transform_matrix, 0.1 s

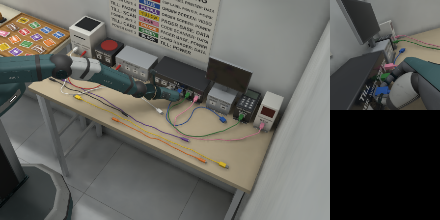R 635 632 891, 4 87 -49, 99 -9 -7, 4, tips 12 33 124, 16 61 125, 7 45 63. Base. Camera 1056 -466 2039, -27 62 -74, 88 47 6
matrix: 0.105 0.994 0.043 0.635 0.488 -0.089 0.868 0.632 0.866 -0.070 -0.495 0.891; gripper: 0.004; thumb: 0.012 0.033 0.124; index: 0.016 0.061 0.125; middle: 0.007 0.045 0.063
base: 0.000 0.000 0.000

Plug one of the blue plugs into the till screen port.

matrix: 0.100 0.994 0.040 0.634 0.488 -0.084 0.868 0.636 0.867 -0.068 -0.494 0.890; gripper: 0.000; thumb: 0.021 0.068 0.107; index: 0.022 0.027 0.107
base: 0.000 0.000 0.001
